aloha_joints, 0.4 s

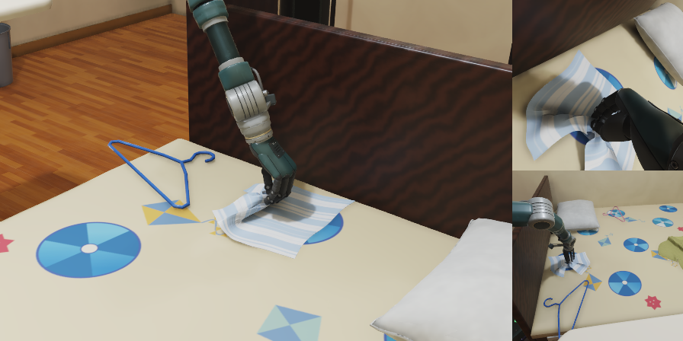R joints 81 32 -138 67 -42 20 126, 555 -192 42, -12 -20 -97, 52 82 -23, 0, tips 16 47 123, 21 59 124, 5 54 126, -12 52 122, -28 55 110. Torso joints 514. Camera 1916 -427 805, -88 13 -46, 14 99 2
[1.418, 0.556, -2.414, 1.177, -0.737, 0.351, 2.197, 0.00, 0.016, 0.047, 0.123, 0.021, 0.059, 0.124, 0.005, 0.054, 0.126, -0.012, 0.052, 0.122, -0.028, 0.055, 0.110, 0.514]

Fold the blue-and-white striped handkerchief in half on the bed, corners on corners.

[1.305, 0.420, -2.254, 0.948, -0.816, 0.476, 2.230, 0.00, 0.019, 0.075, 0.107, 0.020, 0.046, 0.119, 0.005, 0.043, 0.120, -0.013, 0.052, 0.121, -0.027, 0.054, 0.109, 0.514]
